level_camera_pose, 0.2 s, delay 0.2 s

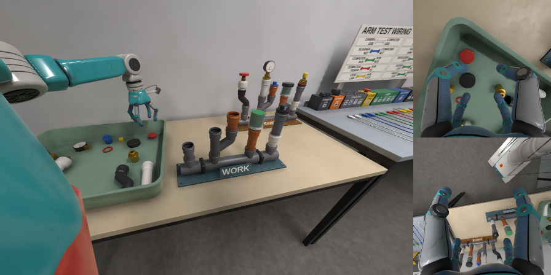R 352 -67 144, 0 100 0, -73 0 68, 126, tips 0 -73 123, 72 0 123, 0 72 123, -72 0 123. L -269 265 551, 5 100 -2, 100 -5 -2, 69, tips 0 41 123, 42 0 123, 0 -41 123, -41 0 123. Base. Head 43 33. Camera 397, 0 55 84, 100 0 0
R588483286500600500427500568126t500500500i500500500m500500500r500500500 L433566388505600498600495498069t500500500i500500500m500500500r500500500 B500500500 E500500

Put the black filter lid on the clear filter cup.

L416575387500600500598500518070i501500500m500499500
